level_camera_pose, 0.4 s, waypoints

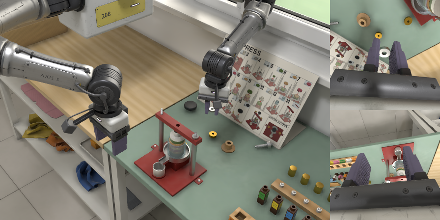R -124 668 700, 0 100 0, -68 0 73, 60. L 172 781 981, 0 100 0, -98 0 22, 20. Base. Camera 994, 1 63 78, 100 -2 0
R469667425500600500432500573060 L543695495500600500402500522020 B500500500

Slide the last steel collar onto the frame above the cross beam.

L515689495500600500404500527000
